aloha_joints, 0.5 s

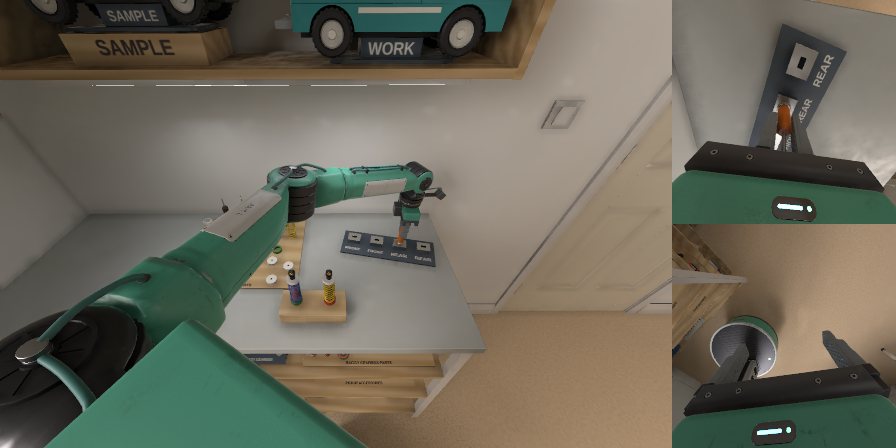R joints 11 78 -16 125 -102 93 -142, 414 -429 144, 0 0 -100, 0 -100 0, 110. L joints 81 17 -93 49 87 -80 151, 771 163 81, -1 0 -100, -88 -47 1, 19. Torso joints 663. Base. Head 31 41. Camera 128 41 661, 64 38 -66, 51 -86 0
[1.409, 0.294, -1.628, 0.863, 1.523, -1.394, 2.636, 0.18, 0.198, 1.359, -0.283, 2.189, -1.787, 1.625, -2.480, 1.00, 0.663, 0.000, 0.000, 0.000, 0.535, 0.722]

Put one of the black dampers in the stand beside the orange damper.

[1.408, 0.296, -1.626, 0.865, 1.522, -1.393, 2.636, 0.37, 0.197, 1.360, -0.282, 2.189, -1.786, 1.624, -2.480, 1.00, 0.663, 0.000, 0.000, 0.000, 0.532, 0.723]
